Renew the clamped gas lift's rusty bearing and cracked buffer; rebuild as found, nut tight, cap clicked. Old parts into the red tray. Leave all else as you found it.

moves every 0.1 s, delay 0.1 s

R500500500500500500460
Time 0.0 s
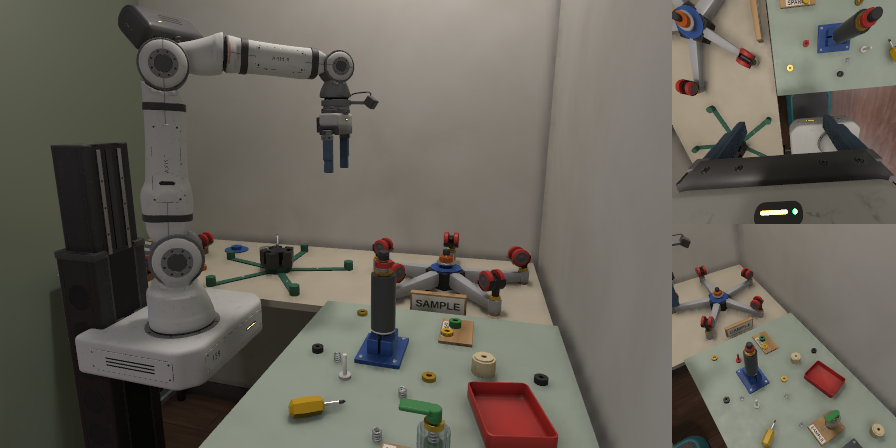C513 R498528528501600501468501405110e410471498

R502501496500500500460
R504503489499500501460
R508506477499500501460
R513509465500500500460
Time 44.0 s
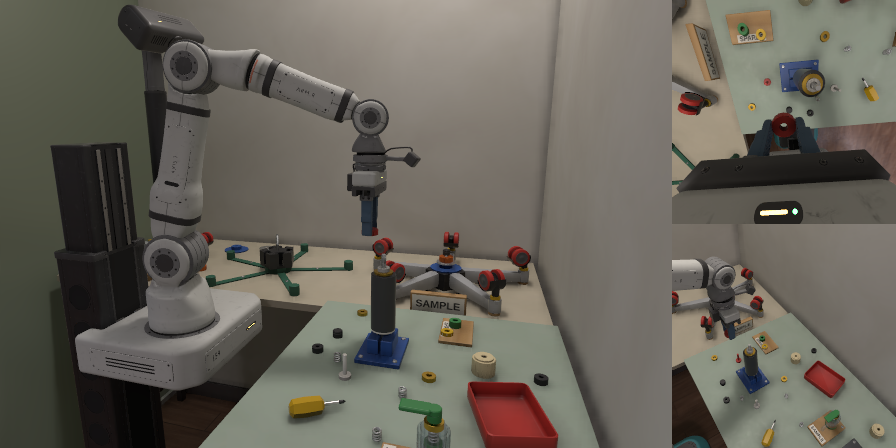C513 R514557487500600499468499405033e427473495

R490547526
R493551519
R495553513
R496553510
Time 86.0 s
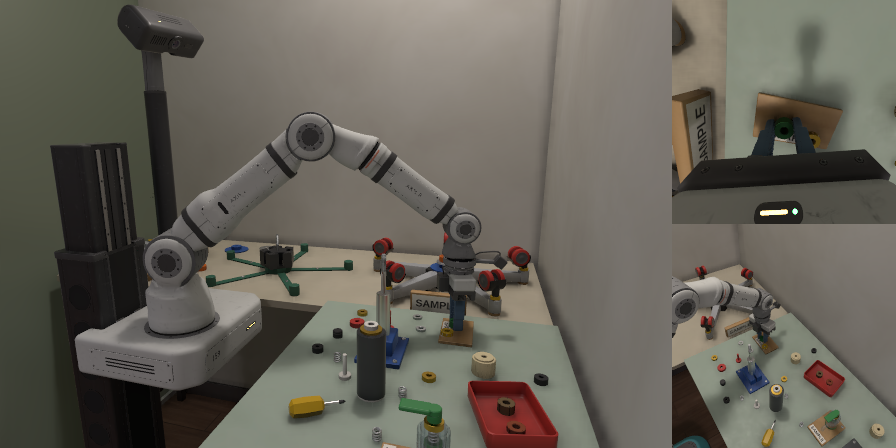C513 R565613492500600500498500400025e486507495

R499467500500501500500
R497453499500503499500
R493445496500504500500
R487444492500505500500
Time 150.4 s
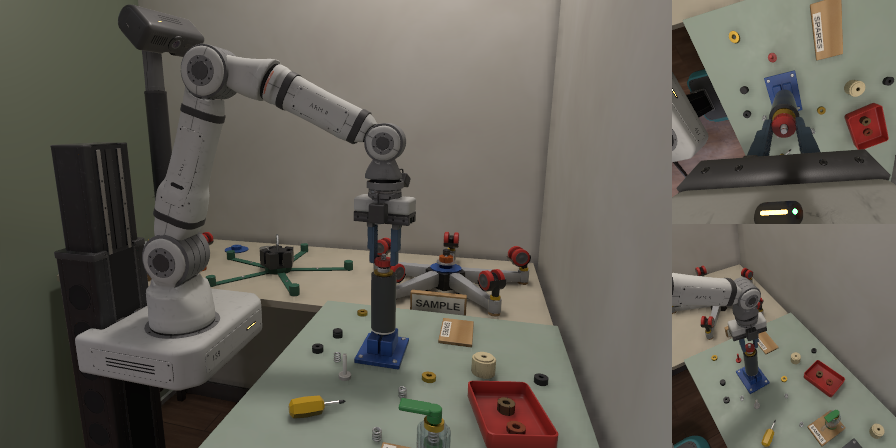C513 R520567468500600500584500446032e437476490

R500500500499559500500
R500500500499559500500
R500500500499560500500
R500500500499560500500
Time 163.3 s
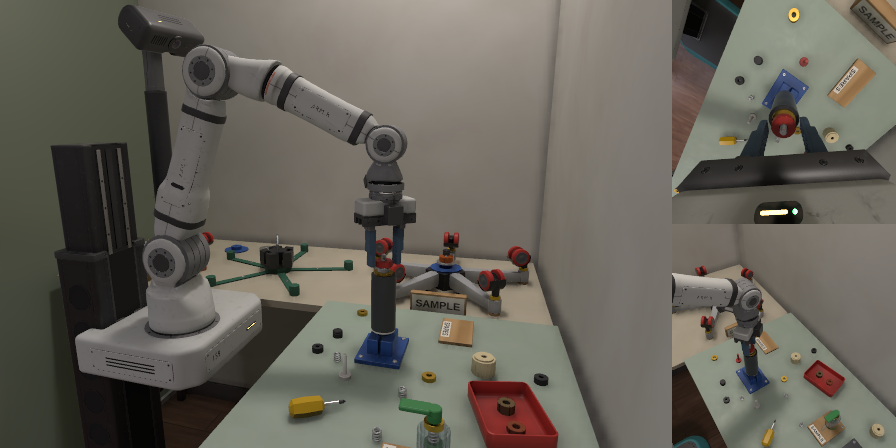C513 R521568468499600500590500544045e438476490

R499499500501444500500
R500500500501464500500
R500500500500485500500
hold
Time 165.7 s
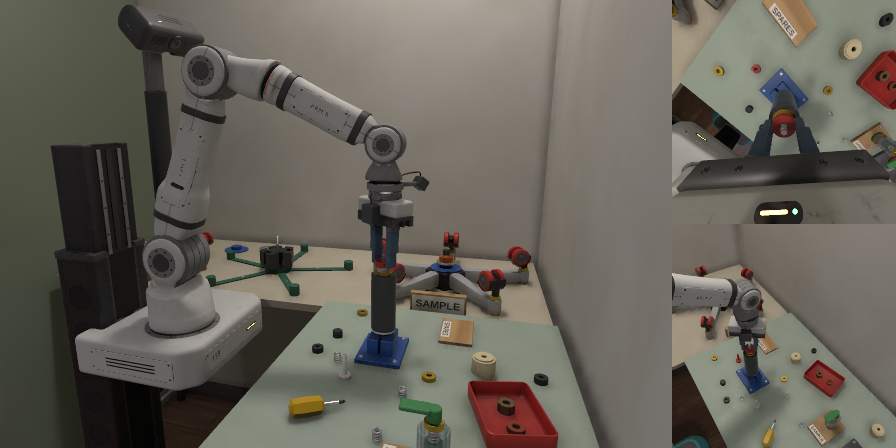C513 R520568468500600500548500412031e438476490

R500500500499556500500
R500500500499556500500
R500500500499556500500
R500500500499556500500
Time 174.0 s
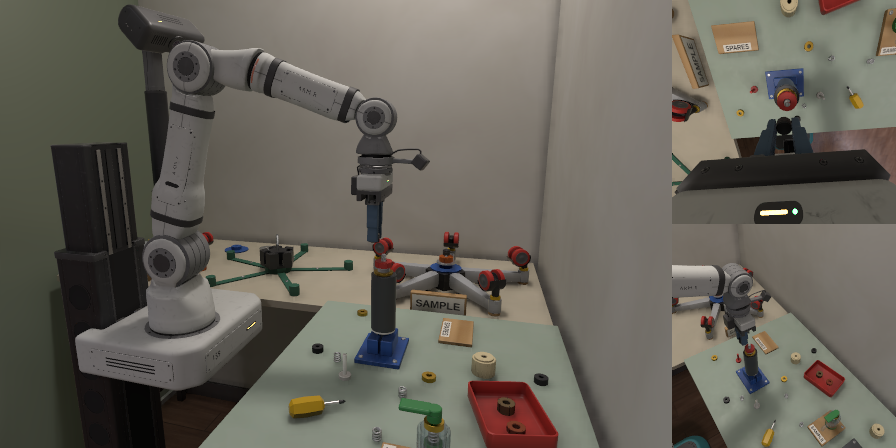C513 R517556470500600500469500405021e430474492

R507513494
R502512498
R501507500
hold
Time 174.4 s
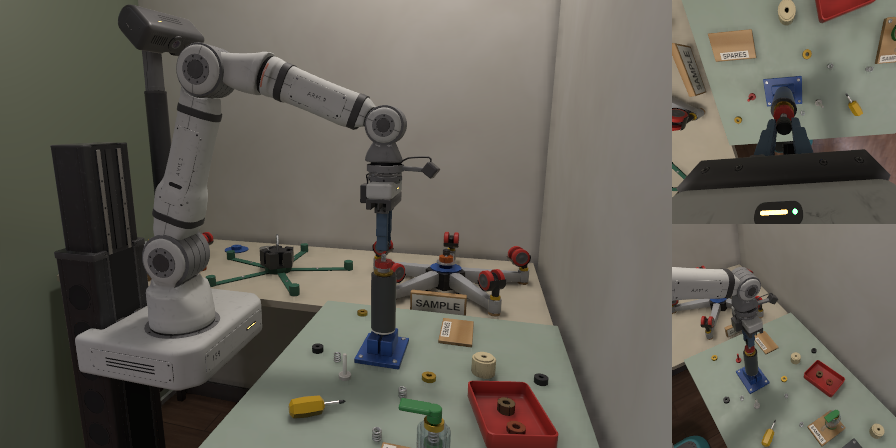C513 R520560468500600500469500405021e435475490

hold
hold
R500501500
R500503500
R500505500
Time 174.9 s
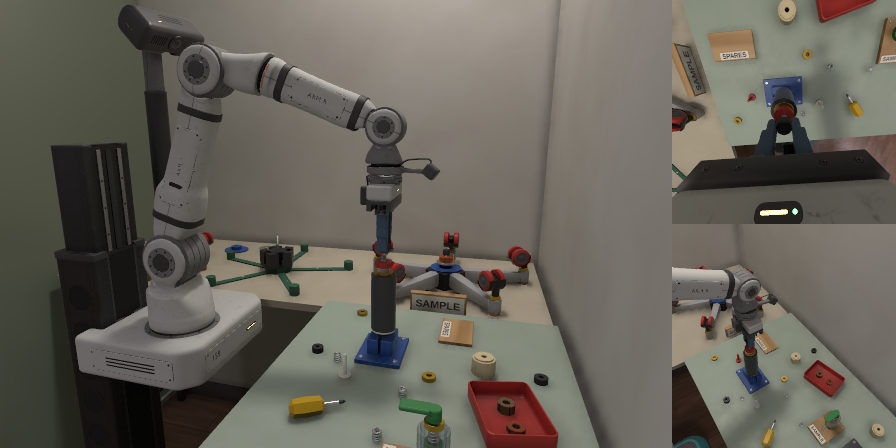C513 R520560468500600500469500405021e435475490

R500505500
R500505500
R500505500
R499505500
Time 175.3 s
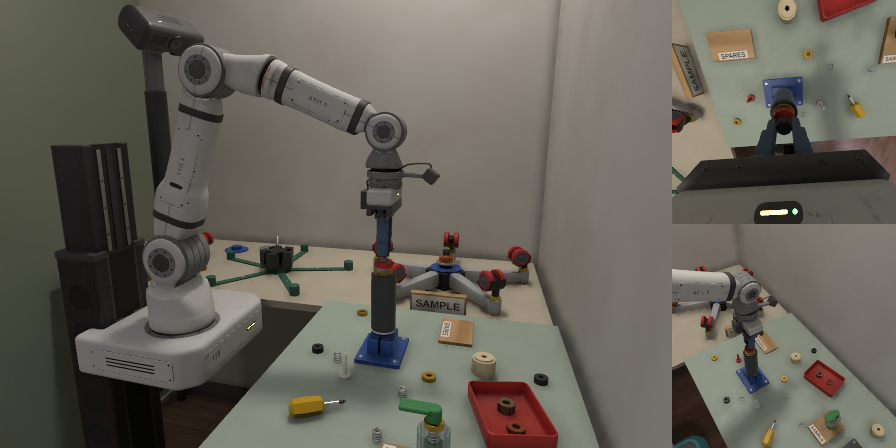C513 R520563468500600500469500405021e436475490

R500505500
R500505500
R500506500
R500508500
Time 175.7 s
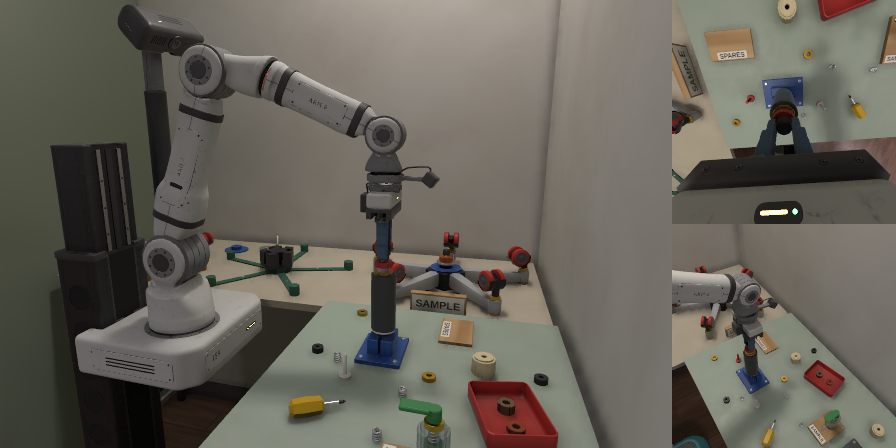C513 R520564468500600500469500405021e436475490

R500510500
R500512500
R500514500
R499515500
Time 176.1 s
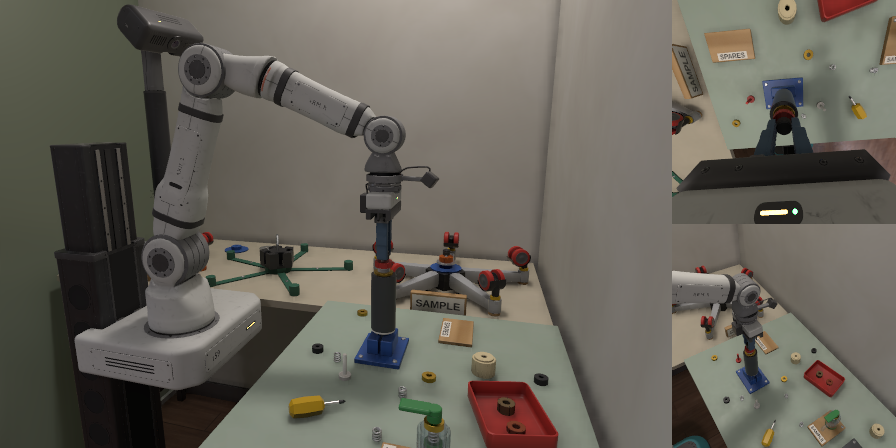C513 R520564468501600500469500405021e436475490

hold
hold
hold
R499508500
R499505500
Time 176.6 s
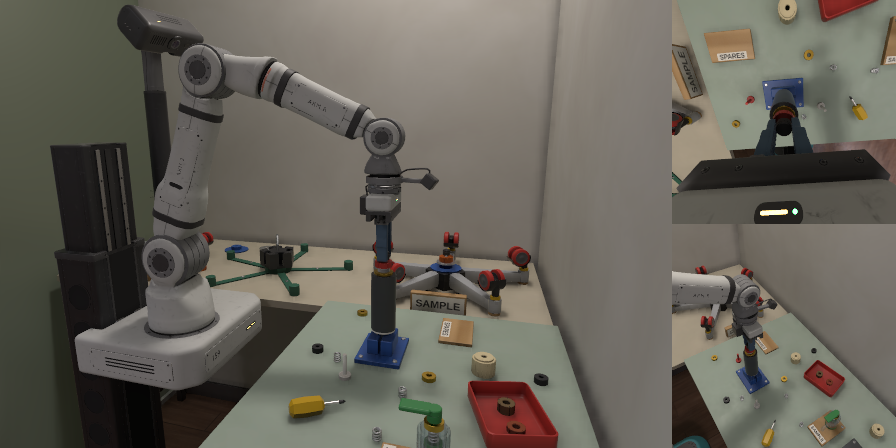C513 R520565468501600500469500405021e436475490

R499501500
R499498500
hold
hold
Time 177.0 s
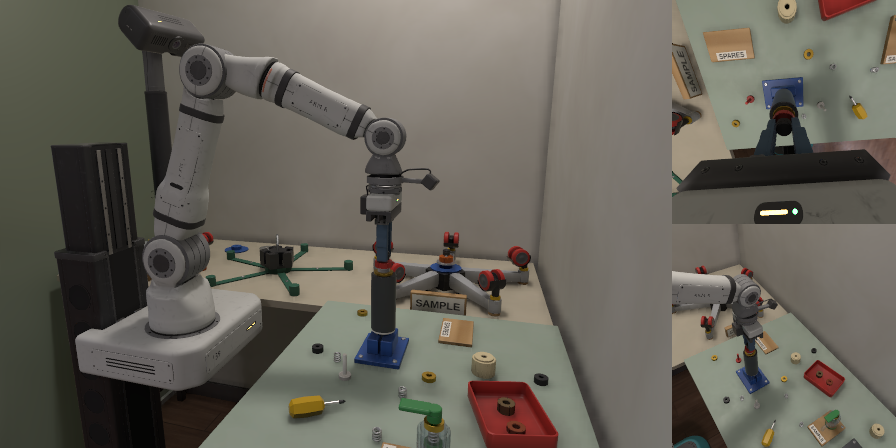C513 R520565468500600500469500405021e436476490

hold
R499500500500500500500
hold
hold
hold
R500500500
hold
hold
hold
R500500500500500500515
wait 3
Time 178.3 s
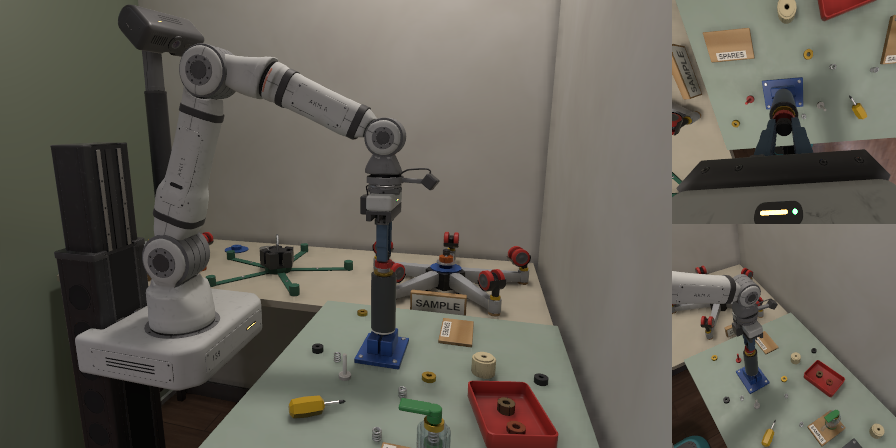C513 R520565468500600500469500405021e436475490

hold
hold
hold
hold
R499498500500500500540
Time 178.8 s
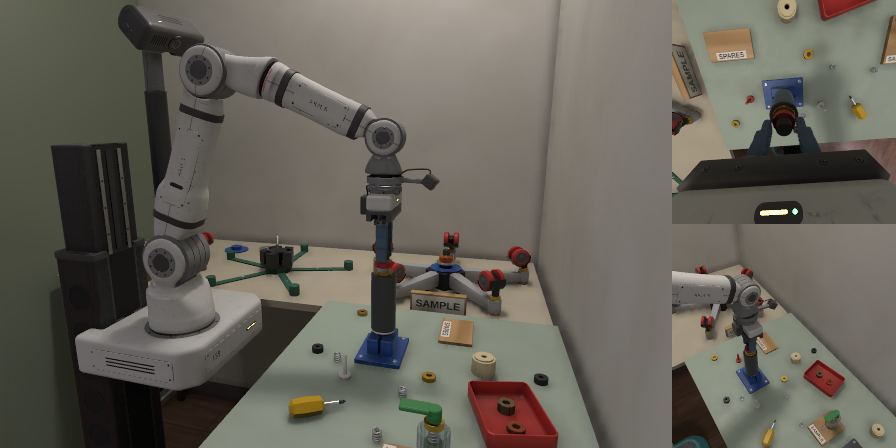C513 R520565468500600500469500405036e436475490

R499491500500500500540
R499481500501500500540
R499470500501500500540
R496461501500501500540
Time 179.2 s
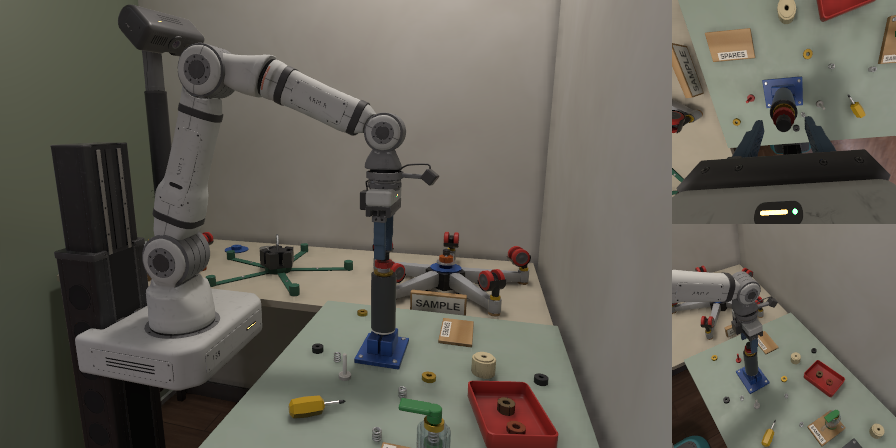C513 R520561468500600500469500405063e435475490

R486459504500501500538
R475462507500500500500
R467469508
R467477509
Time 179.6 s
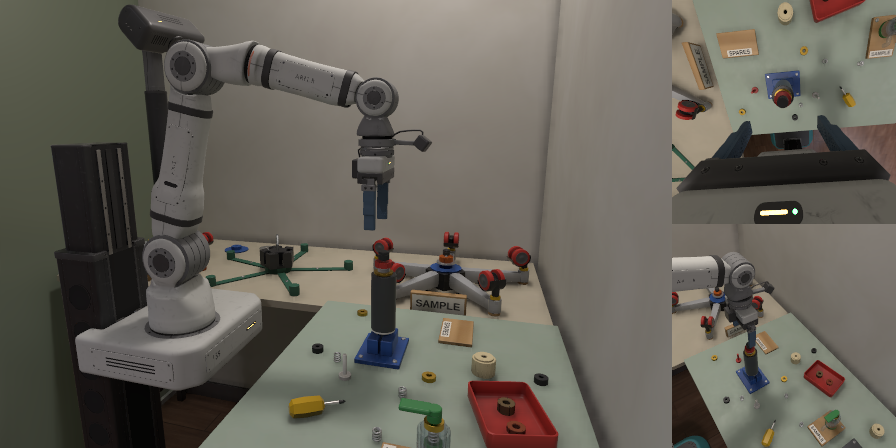C513 R515546469501600500468501405099e427473492

R474485507
R483492505
R492497502
hold
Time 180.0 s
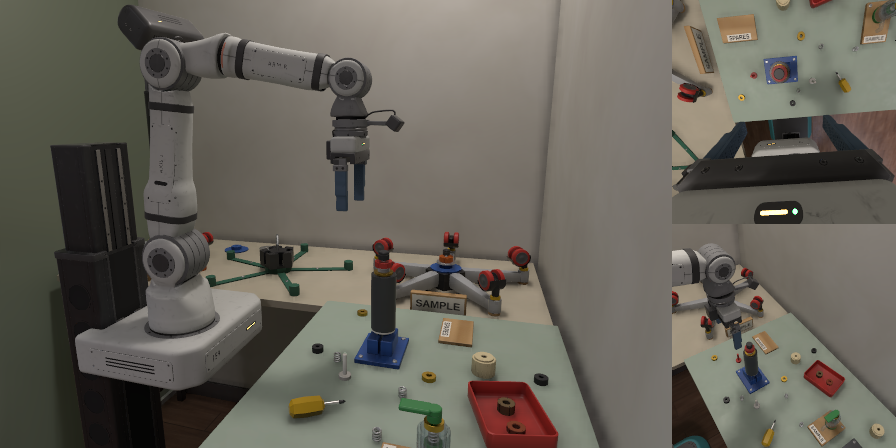C513 R504539472501600500468500405110e415471495

hold
hold
hold
hold
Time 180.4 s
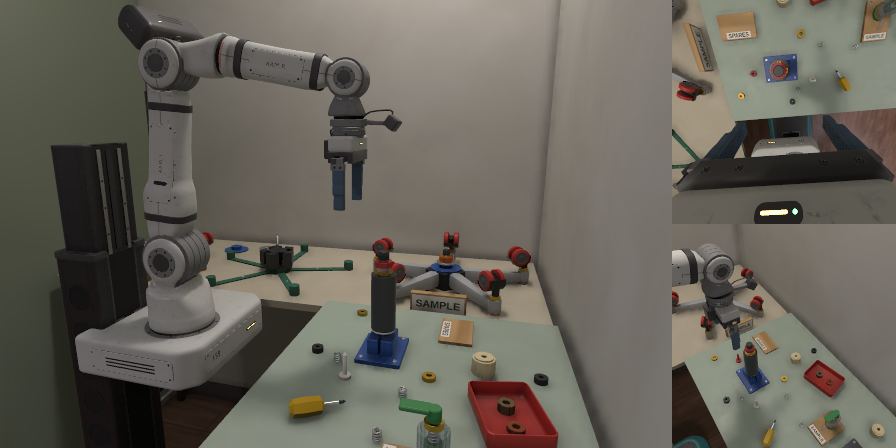C513 R503539472500600500468500405110e415471496

hold
hold
hold
hold
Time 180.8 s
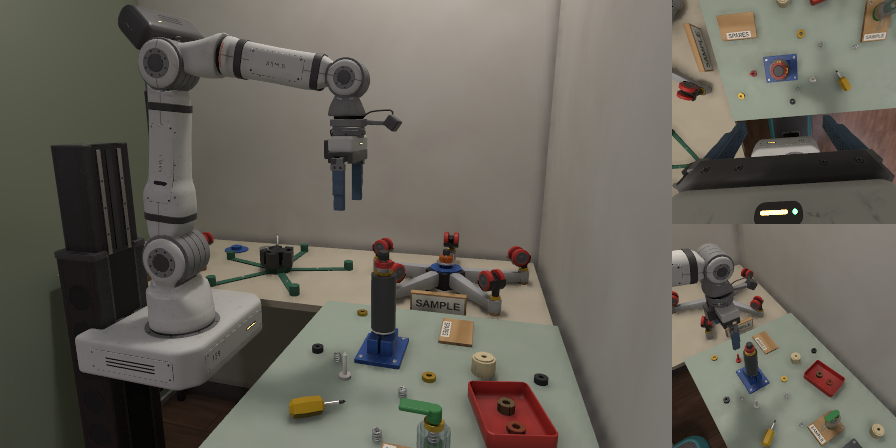C513 R503539472500600500468500405110e415471496

done
